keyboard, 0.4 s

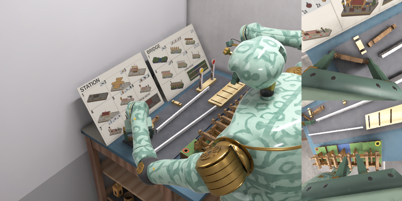R 318 806 1229, -23 97 -11, 60 23 76, 26. L -103 1013 1129, -5 94 34, 99 0 14, 98. Base. Camera 1037, -3 59 81, 100 5 0

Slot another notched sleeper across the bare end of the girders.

R> d11 s2 i2 q5 j1 L> d11 r26 s7 e2 x5
